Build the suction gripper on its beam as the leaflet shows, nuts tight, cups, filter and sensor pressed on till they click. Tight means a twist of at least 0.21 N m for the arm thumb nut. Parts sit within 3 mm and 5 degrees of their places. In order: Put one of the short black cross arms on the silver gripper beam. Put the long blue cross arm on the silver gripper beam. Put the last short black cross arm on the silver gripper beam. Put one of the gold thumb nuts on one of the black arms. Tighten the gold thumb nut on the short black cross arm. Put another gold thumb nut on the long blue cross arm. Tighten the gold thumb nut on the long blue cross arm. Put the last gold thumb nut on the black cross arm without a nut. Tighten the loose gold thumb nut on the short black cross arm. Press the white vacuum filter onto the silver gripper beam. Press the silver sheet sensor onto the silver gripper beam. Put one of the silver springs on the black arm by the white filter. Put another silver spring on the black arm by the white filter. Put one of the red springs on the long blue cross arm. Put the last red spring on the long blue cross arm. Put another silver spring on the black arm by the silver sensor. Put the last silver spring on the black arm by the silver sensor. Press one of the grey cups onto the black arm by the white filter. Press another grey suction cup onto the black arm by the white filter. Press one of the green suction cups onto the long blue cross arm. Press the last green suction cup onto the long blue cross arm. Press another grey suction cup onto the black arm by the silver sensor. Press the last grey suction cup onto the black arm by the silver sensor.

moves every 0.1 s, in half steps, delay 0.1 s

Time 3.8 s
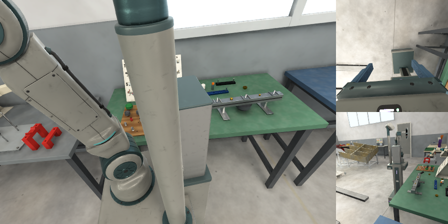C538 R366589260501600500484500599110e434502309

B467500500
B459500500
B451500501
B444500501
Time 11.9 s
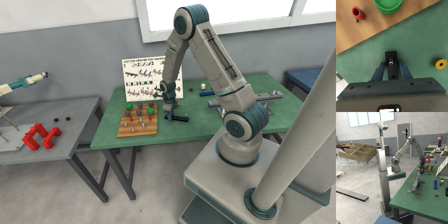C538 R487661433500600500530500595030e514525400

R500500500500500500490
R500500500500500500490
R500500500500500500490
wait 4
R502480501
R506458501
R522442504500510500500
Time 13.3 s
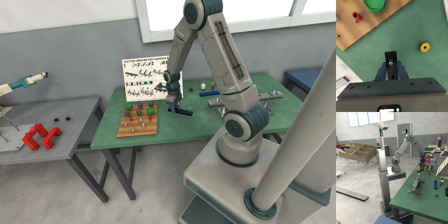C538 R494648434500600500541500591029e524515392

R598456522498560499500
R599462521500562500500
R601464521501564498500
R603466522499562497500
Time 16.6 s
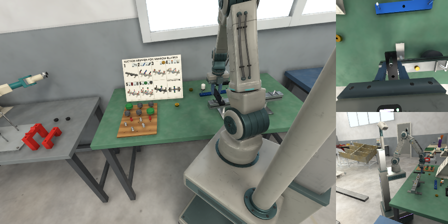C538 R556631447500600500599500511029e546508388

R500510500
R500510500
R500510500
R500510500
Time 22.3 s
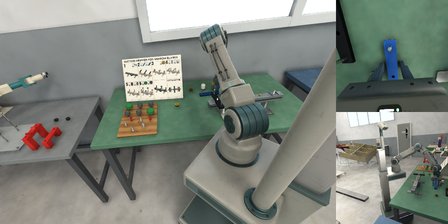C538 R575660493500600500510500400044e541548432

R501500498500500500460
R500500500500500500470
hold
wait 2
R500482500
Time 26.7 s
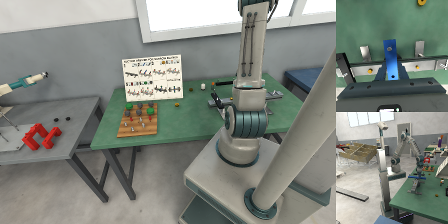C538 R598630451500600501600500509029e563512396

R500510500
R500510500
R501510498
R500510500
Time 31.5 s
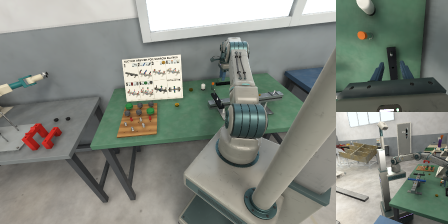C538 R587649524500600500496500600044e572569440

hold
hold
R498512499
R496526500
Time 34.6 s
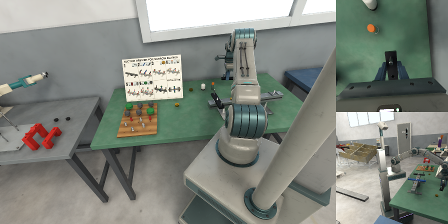C538 R593644514500600500517499599029e575551432

R557464417497560501500
R557468417498560499500
R558470415498560499500
R558470415500560500500
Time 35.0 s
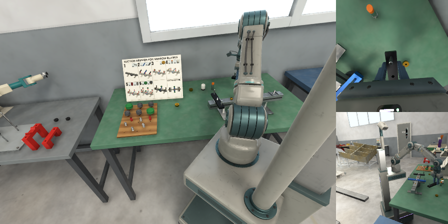C538 R605636496500600500556500583029e577535421

R556470414500560500500
R557470412498558499500
R559472413498554499500
R558476415500550500500
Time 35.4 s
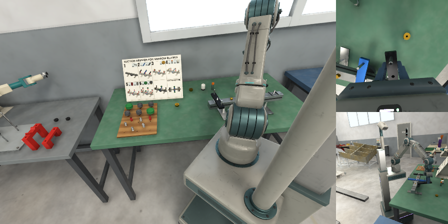C538 R618630477500600501587500550029e578525411

R555488420499540502500
R546500431497530501500
R531514455498520499500
R515522479500512500500
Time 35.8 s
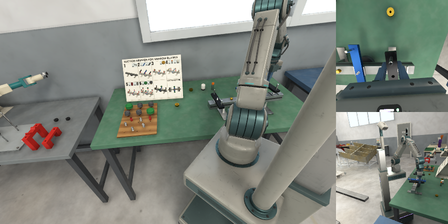C538 R631626458500600500599500516029e580520403

R507518490500506500500
R502506496
R498498499498500499500
hold
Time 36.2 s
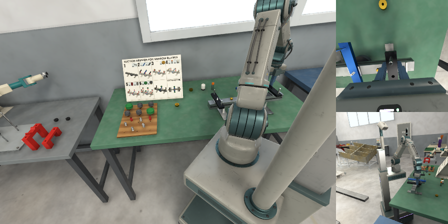C538 R633630455500600500600500510029e581520403

hold
hold
hold
R506500501
R511500501
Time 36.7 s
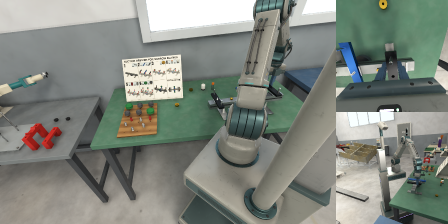C538 R633629455500600500600500510029e581521404

R513498502
R510498503
R510500503
R511500501
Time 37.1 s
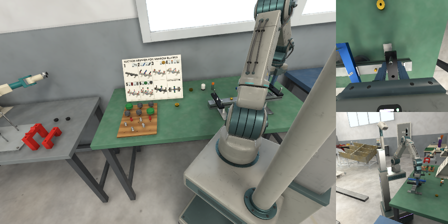C538 R635629455500600500600500510029e582522404

R511500501
R511500501
R511500501
R513500502
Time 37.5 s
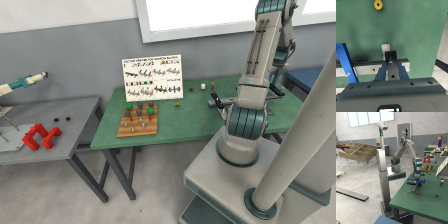C538 R637630456500600500599500510029e584523405

R513500502
R511502501500502500500
R504504500
R501508498
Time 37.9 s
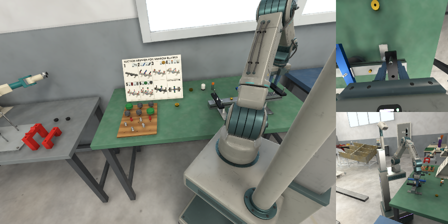C538 R640630456500600500600500510029e585524406

R500510500
R500512500
R500510500
R500510500
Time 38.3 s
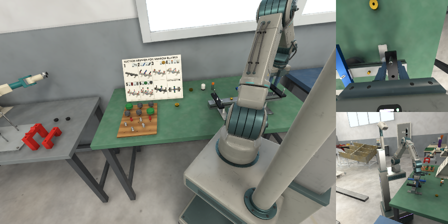C538 R640632456500600500600500509029e586525406

R500510500
R500510500
R498510499
R498510499
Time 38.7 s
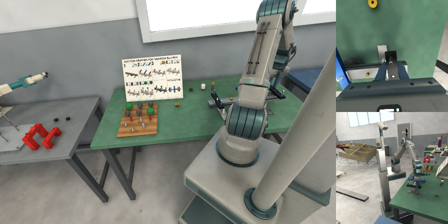C538 R640635456500600500600500509029e587526407

R500510500
R500510500
R500510500
R500510500
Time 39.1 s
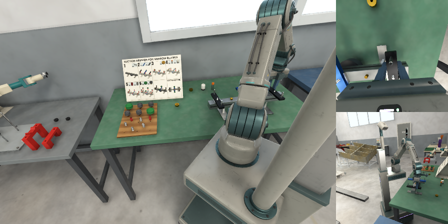C538 R640637456500600500600500509029e587527408

R500512500
R500516500
R500500500
hold
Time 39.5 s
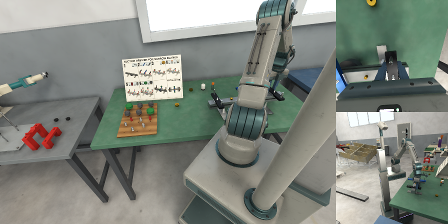C538 R640638456500600500600500509029e588527409

hold
hold
hold
hold
R500500500500500500515
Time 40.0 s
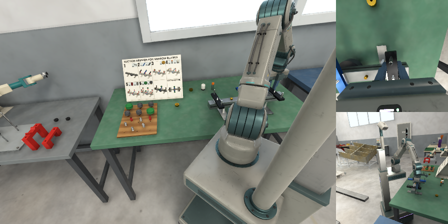C538 R640638456500600500600500509029e587527408

hold
hold
hold
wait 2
R498482499
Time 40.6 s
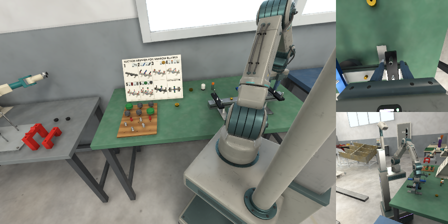C538 R640638456500600500600500509044e588527408

R496460500
R487436500503496499500
R471426504503492499500
R439436510502484501500
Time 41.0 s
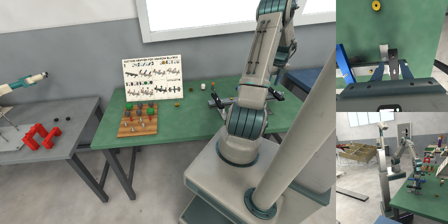C538 R639630456500600501599500510044e585523405

R409454517504478502500
R390476523504474502500
R384492527505470503500
R382504530505466503500
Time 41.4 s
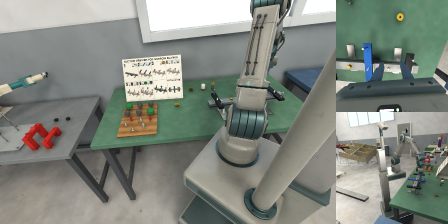C538 R618620460499600504596500528044e575515398

R383510533505464503500
R385516538507462504500
R387522542507460504500
R390524546506460505500
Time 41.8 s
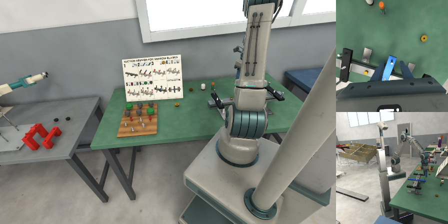C538 R593622468495600508585500553044e568513397

R391526548506458505500
R392526551505458507500
R394526555507460508500
R396528555505460507500
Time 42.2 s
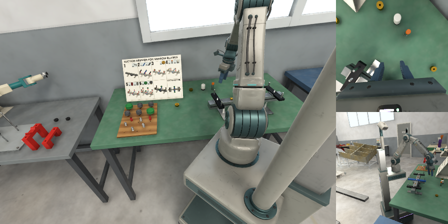C538 R573627477490599509567500574044e564516403

R397528558505462507500
R399528564505464507500
R401528564504464506500
R403530568504466506500
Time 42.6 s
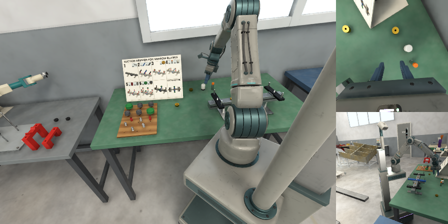C538 R550633490482598509543500590044e561524413

R408534568504470506500
R425540561502476505500
R441544551500482504500
R463540533501490503500
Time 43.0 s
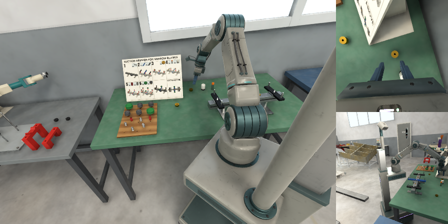C538 R530642505476597505520500598044e556538426

R481534515502494501500
R493518505
hold
hold
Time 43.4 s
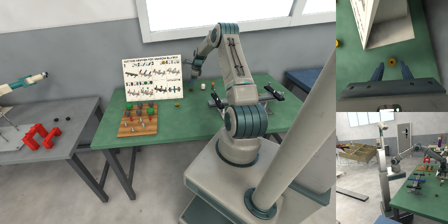C538 R526648509475597504516500599044e554546432

hold
hold
hold
R501514498
R500528496
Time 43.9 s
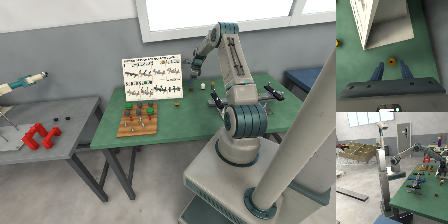C538 R526648509475597504516500599044e554546432

R499542497
R499546497
R500542500
R500530500
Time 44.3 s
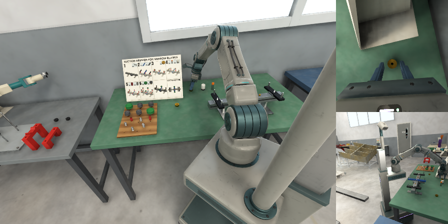C538 R526656508475597504516500599044e554550434

R500516500
hold
hold
R501500498500500500460
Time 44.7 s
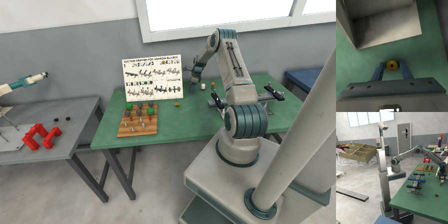C538 R526660508475597504516500599044e554552435

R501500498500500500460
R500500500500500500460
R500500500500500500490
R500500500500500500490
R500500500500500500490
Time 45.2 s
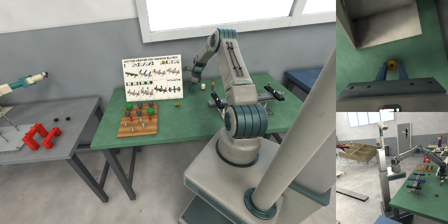C538 R526660508475597504516500599027e554552435

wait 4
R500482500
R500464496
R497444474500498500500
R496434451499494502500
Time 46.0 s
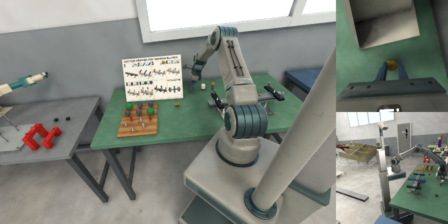C538 R526655507475597504516500599027e554550434

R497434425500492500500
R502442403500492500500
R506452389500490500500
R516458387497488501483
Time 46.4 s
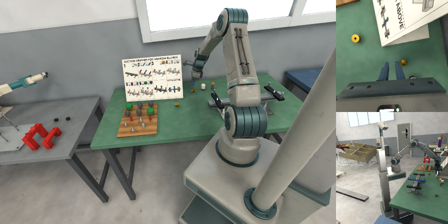C538 R525642490474597504511499599017e556533422

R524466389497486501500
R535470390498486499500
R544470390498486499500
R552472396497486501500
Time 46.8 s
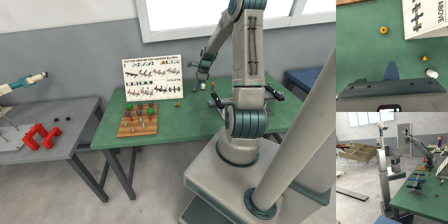C538 R531634466474597501501499600000e561518406

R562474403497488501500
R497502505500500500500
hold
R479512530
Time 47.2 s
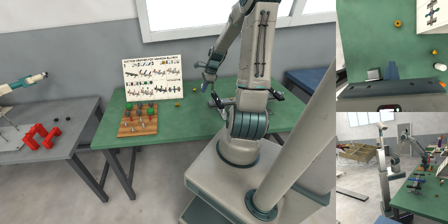C538 R536631457474597501497498600000e564511395

hold
hold
R499506520499500502540
R498506539500502504540
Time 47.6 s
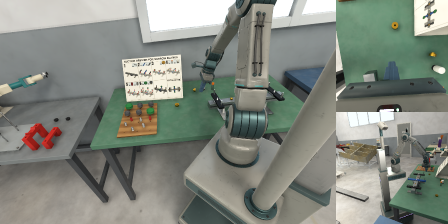C538 R535632458474597500497499600000e563513397

R498506562499506511540
R496510585499510520515
R494512602501514530500
R493512608503516535500
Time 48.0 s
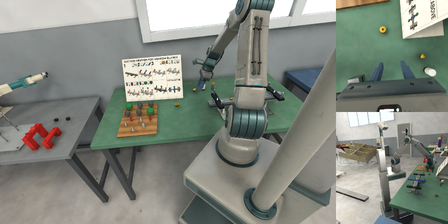C538 R535634474464593501503500600049e567519406

R492512610504516538500
R493518608504516536500
R496526594504514531500
R495530573504510524500
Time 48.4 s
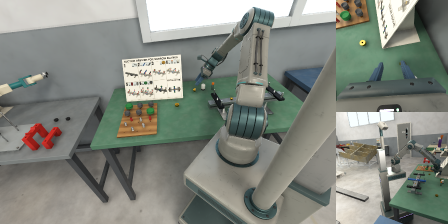C538 R533637494444583507513500599049e579535420

R495532547504508515500
R497530523503506508500
R498516508
hold
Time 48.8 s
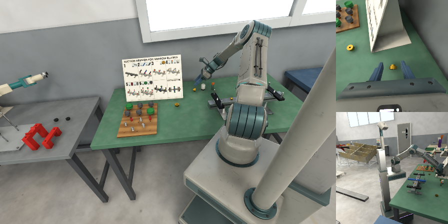C538 R533644505435575512519501598049e584548428

R500500500
hold
R500500500
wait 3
R498510499
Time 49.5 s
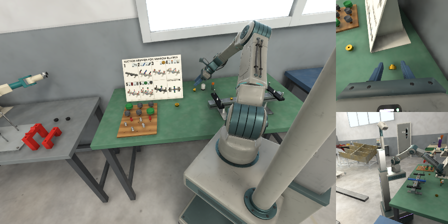C538 R532644506435575513519500598049e584549428

R498522499
R498536499499504502500
R498542499499508502500
R498544499
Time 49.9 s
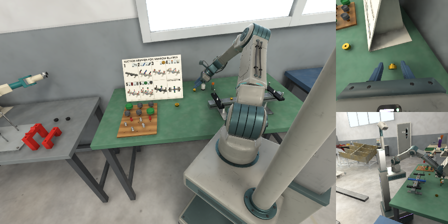C538 R532650505434574514521501598049e585551429

R498542499501504498500
R500534500
R500526500
hold
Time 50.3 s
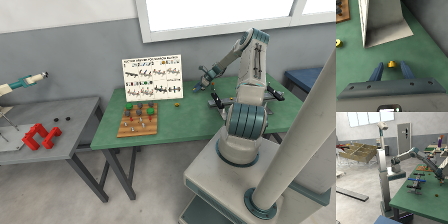C538 R532658505435574515523500597049e586556431

R500504500
hold
hold
hold
R500500500500500500460
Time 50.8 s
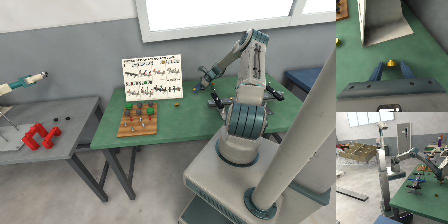C538 R532659505435575516523500597049e586557432

R500500500500500500460
R500500500500500500469
hold
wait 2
R500480500
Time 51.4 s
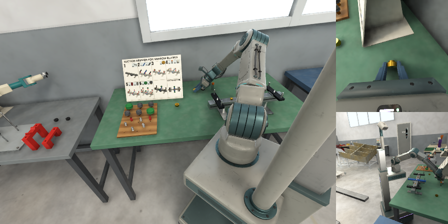C538 R532659505435575516523500597027e586557432

R501462498
R507458490499498493500
R515468483497496483500
R521482477493494470500
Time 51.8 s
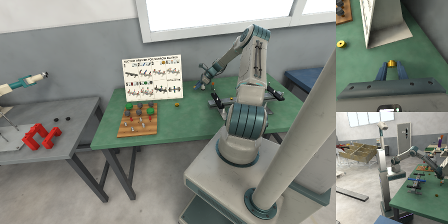C538 R533652504438577515523500597027e585552429

R525494472491492460500
R529500474490490453500
R531502473491488446500
R534504472491486437500
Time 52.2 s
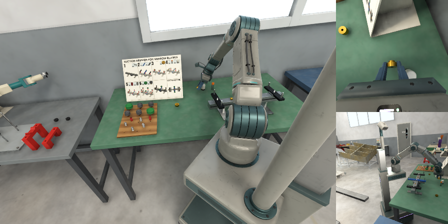C538 R539651499463593506516500599027e571542427

R535504470491486433500
R536502473495486430500
R538500474496484428500
R538500474498484428500
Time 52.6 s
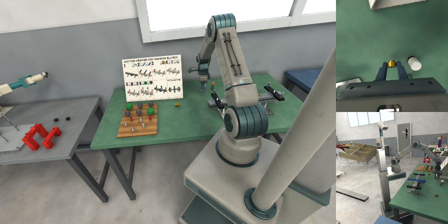C538 R547652492510599500505500600027e547537425

R538500474500486428500
R537500476502486434500
R532502476504488439500e385548480
R525508481503490450500
